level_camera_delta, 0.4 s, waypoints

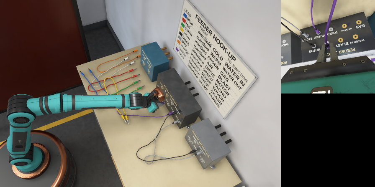R 152 1197 677, 69 65 31, -41 -1 91, 12. Camera 1352, 2 85 53, 100 -3 0

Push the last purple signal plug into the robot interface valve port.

R570500370500502499488
